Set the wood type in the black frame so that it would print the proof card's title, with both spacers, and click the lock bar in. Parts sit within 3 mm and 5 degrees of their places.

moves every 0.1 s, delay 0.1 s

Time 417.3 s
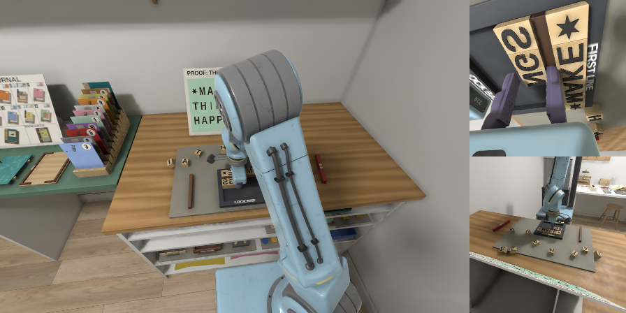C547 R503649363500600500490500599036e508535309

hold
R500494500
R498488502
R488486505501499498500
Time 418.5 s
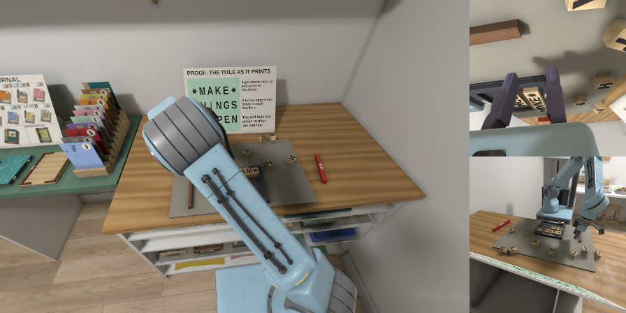C547 R459643378525597508478498598036e477556308

R453502517502496492500
R458501516502496493500
R464502514501497494500
R468502513501498495500
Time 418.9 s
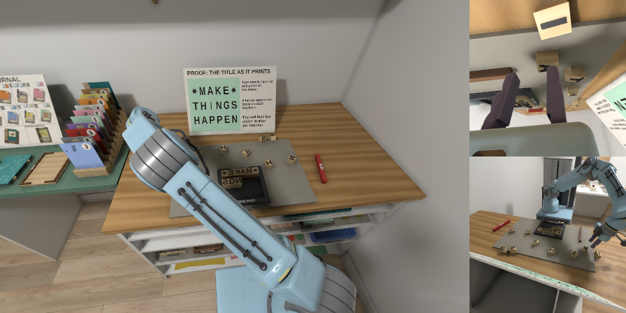C547 R440644385535593511473499596036e466574314

R471503511501498496500
R480505509501498497500
R489506507501499498500
R496504504
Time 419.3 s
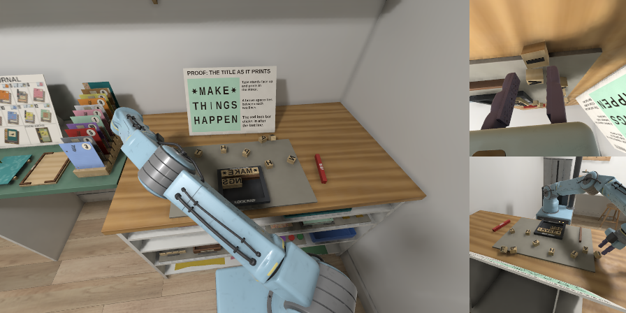C547 R431646388540591513471499596036e463589320

hold
hold
hold
R501505500500499500500
R502510499500498500500
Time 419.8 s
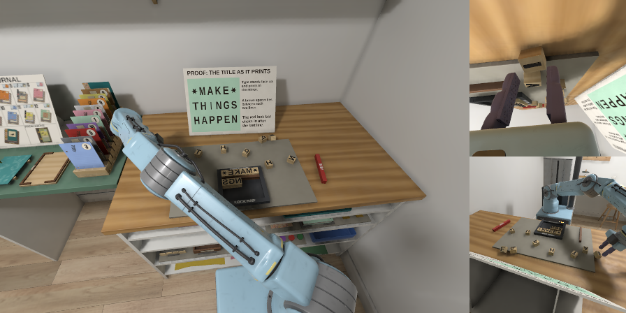C547 R431647389540591513471499596036e463589320

R503511500500498500500
R504509500
R503506500
R501502499
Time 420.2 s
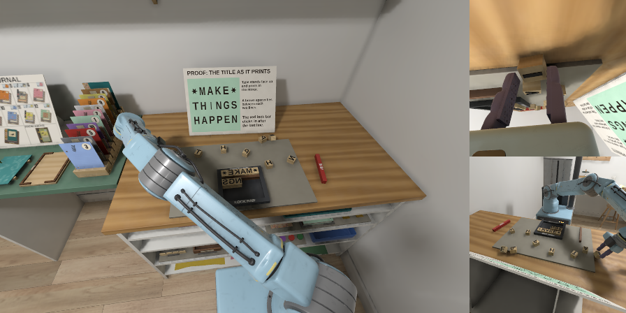C547 R432651388539591514469499595036e463589319

R500500499
hold
hold
R501500500500500500464
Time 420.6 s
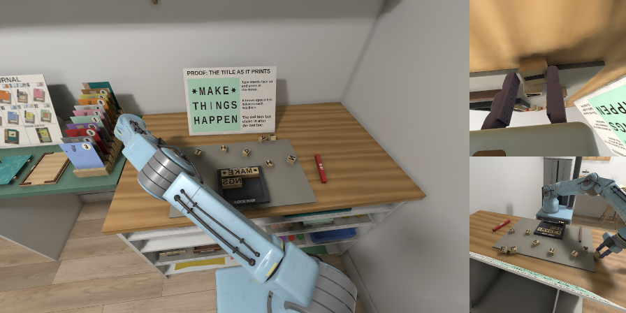C547 R432651388539591514469499595036e462588319

hold
hold
hold
hold
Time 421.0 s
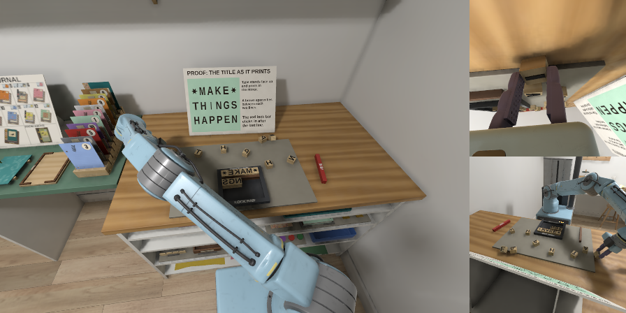C547 R432651388539591514469499595029e462588318

hold
R499494500
R498487500
R498476499
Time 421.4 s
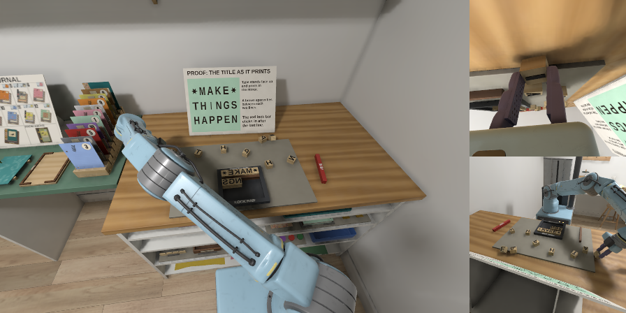C547 R432649388539591514469499595029e463587318

R501470497499500501500
R512475494499501502500
R524487492499502504500
R529493490500502504500
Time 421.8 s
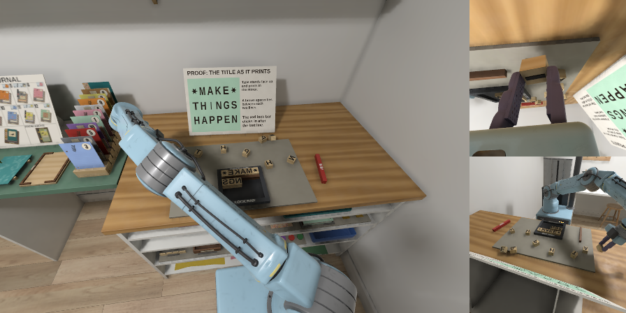C547 R436639386537592513470499595029e466575315

R533495488499502505500
R539498486499503506500
R546499486499503507500
R550500484498503508500
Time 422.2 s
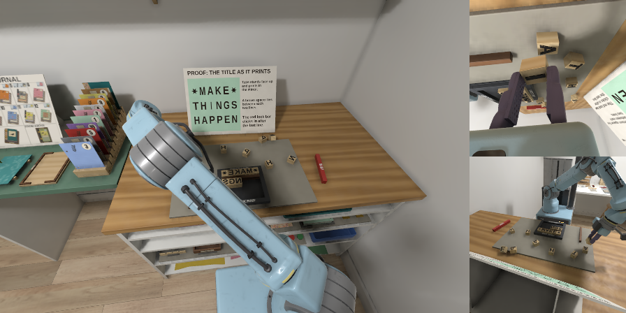C547 R452637381529595511473497596029e475557308

R556500482497504508500
R560499480497505509500
R561500480498505509500
R561500480498504509500
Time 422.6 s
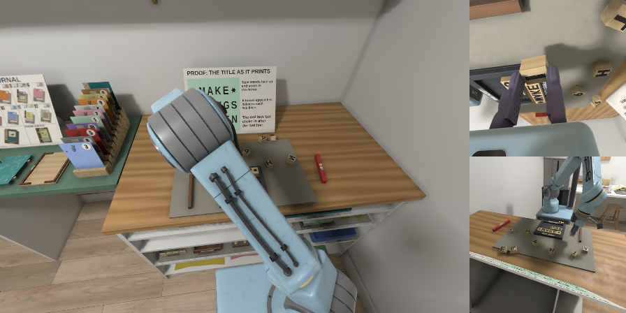C547 R477638373516598507480497598029e493541304

R560500480497504509500
R557500482497504508500
R550501484497504507500
R536505488498503505500
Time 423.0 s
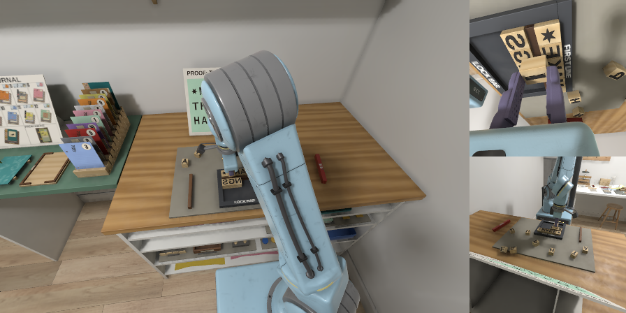C547 R503638365504600503486498599029e511531303

R519509494499502503500
R507508498
hold
hold
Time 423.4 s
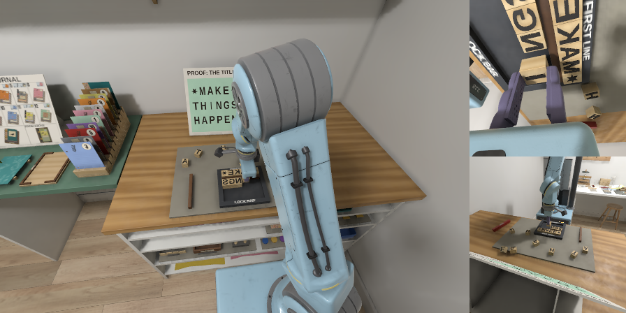C547 R511641363500600502489498599029e514531305

hold
R500505500
R499511500
R498514501
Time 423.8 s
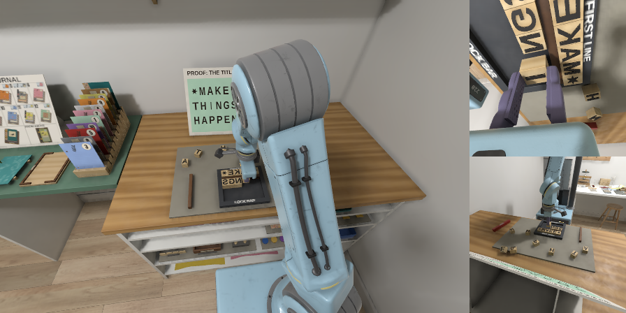C547 R510643363500600501489499599029e513532306

R498514502
R498512502
R497508501
R498503501
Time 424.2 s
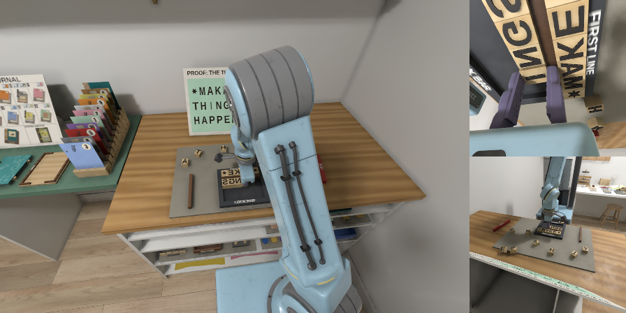C547 R510648363500600501489499599029e511534310

R498502501500500500510
R499501501500500500507
hold
hold
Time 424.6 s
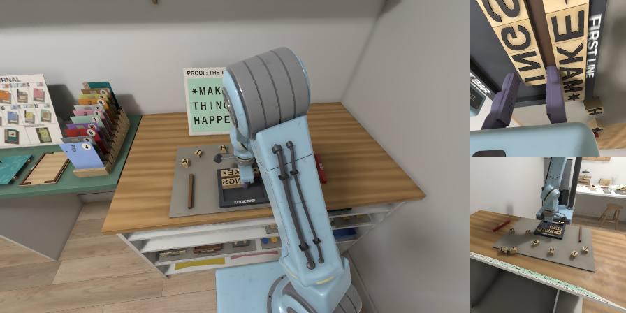C547 R509648363500600501489499599036e511535310

hold
hold
R500493500
R501487502
R508485509500498500500
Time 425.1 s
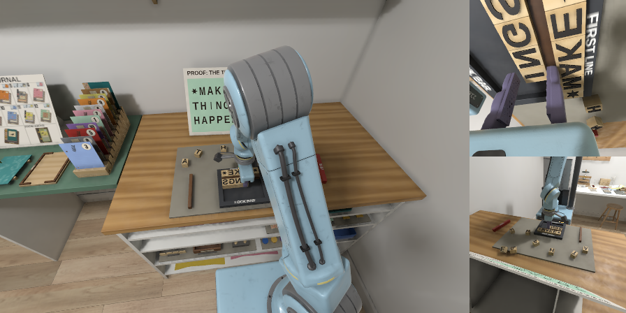C547 R509646364500600501489499599036e512534309

R518487519500496500500
R531492530500494500500
R540498537500492500500
R541501538500492501500
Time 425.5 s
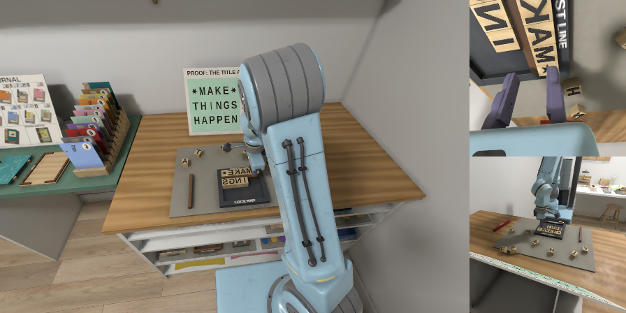C547 R522642376500600501480499598036e518535315

R538502534500493501500
R527505524500495500500
R513507513500497500500
R504504505
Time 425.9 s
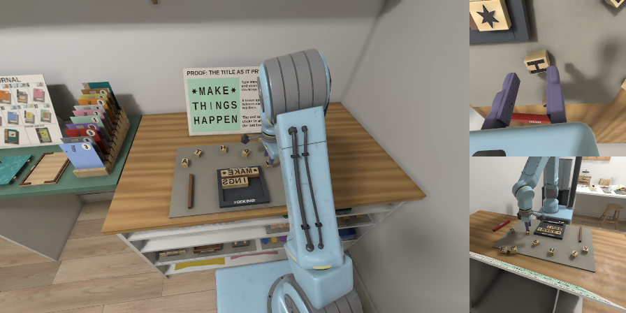C547 R534644386499600500472499596036e524540325

hold
hold
hold
hold
R500506499500499499500
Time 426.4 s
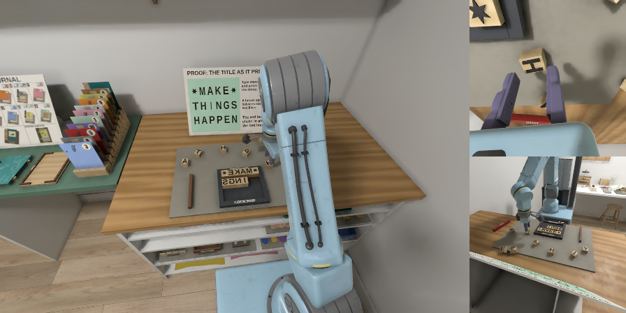C547 R534644387499600501472499596036e524540325

R500512499
R500513499
R501511498
hold
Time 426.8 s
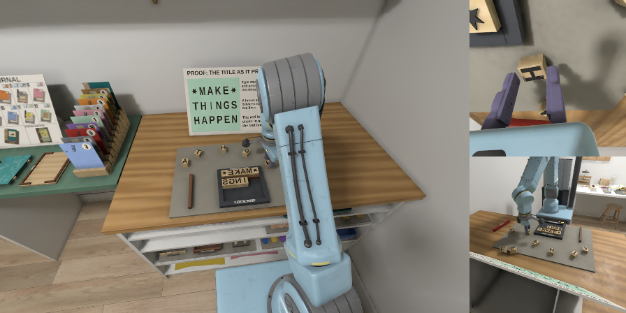C547 R534649386500600501471499596036e523542327

R500502499
hold
R500500500500500500464
hold
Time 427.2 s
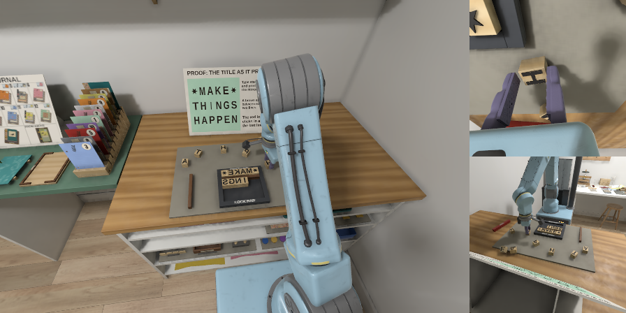C547 R534650386500600501471499596033e523542328

hold
hold
hold
hold
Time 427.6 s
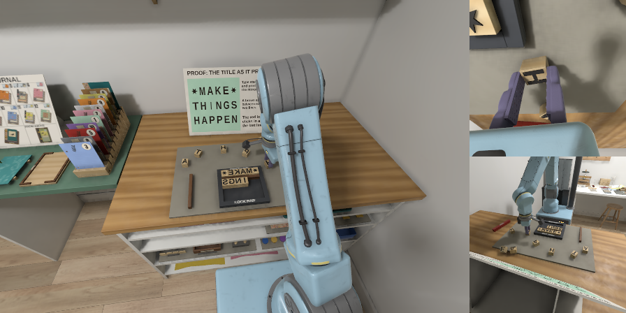C547 R534650386500600501471499596029e523542328

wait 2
R500494500
R500487499
R498477497
R494472492500501500500
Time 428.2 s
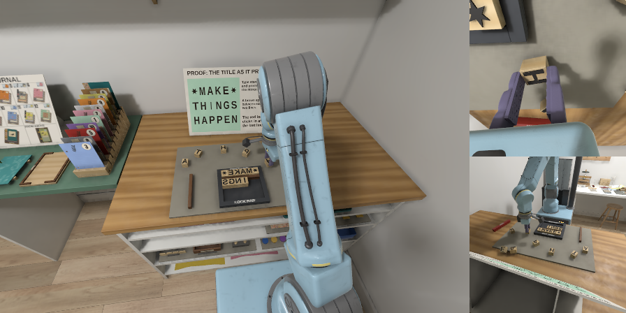C547 R534644385500600501471499596029e524539324

R481478476500506500500
R469489461500509500500
R465497457500510500500
R469501460500509500500
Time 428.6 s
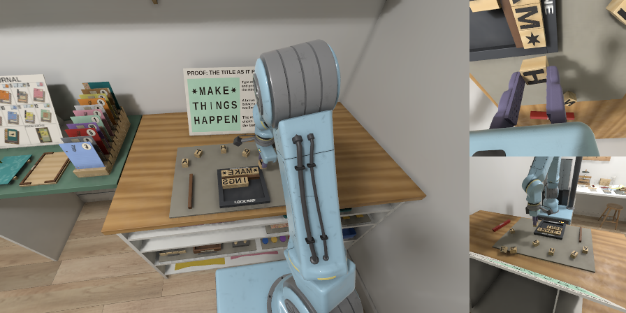C547 R522638371500600501482499598029e519532310

R479506473500506500500
R489509486
R496507496499501501500
hold
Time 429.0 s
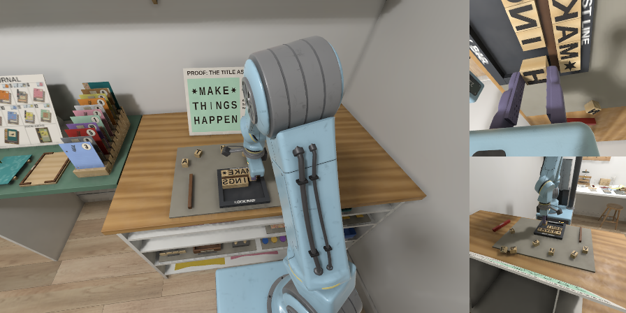C547 R516641363500600501488499599029e517531306

R500500500500500500500
hold
R500501500
R501505500
R500510500
R499514501
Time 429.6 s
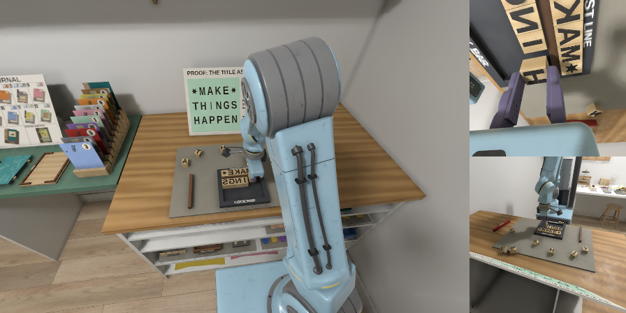C547 R516642363500600501488499599029e516532308

R497514502
R497511502
R498508501
R499504501
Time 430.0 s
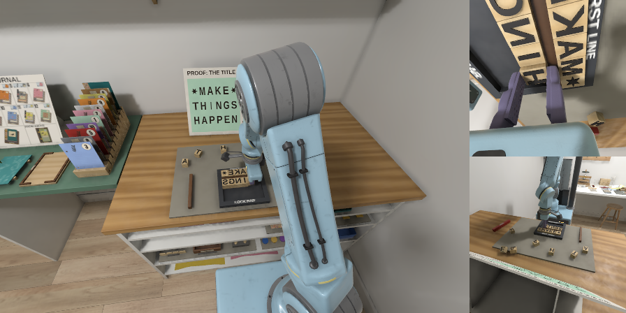C547 R515648364500600501488499599029e514534311

R499501501500500500510
R499500501500500500507
hold
hold
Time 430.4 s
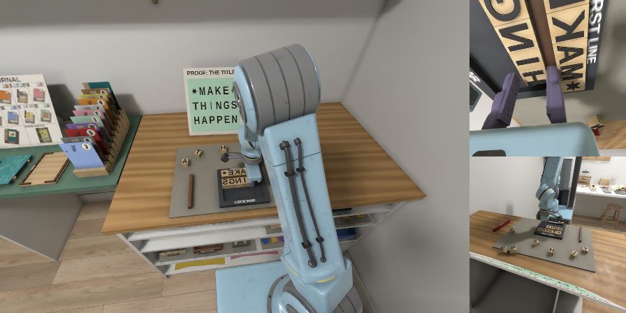C547 R515648364500600501488499599036e514534312

hold
hold
R500494501
R498488502500501500500
R490485508500503500500
